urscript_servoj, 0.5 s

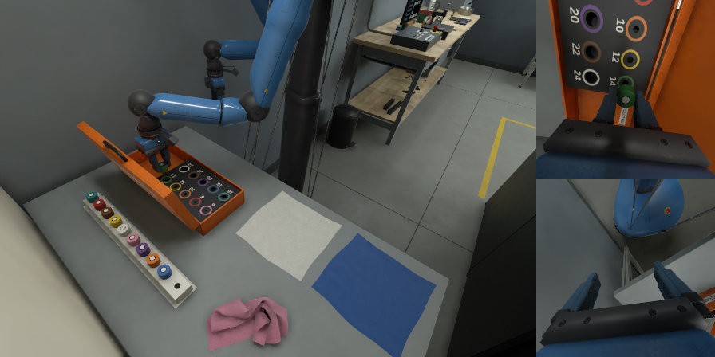R joints -3 -41 137 0 -96 3, 191 -211 132, 0 0 -100, 0 100 0, 94. L joints -12 11 92 0 -103 -52, 494 125 120, 0 0 -100, 91 43 0, 31. Torso joints 845. Base. Camera 474 871 701, -33 -64 -69, -90 43 4
servoj([-0.0472, -0.7137, 2.3846, -0.0006, -1.6708, 0.0467]) # right
rq_move(0) # right
servoj([-0.2174, 0.1909, 1.6005, -0.0044, -1.7911, -0.9154]) # left
rq_move(171) # left
set_torso([0.845])
set_base([0.000, 0.000, 0.0000])

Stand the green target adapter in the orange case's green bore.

servoj([-0.2196, 0.1921, 1.5850, -0.0033, -1.7746, -0.9130]) # left
rq_move(255) # left
set_base([0.000, 0.000, -0.0004])
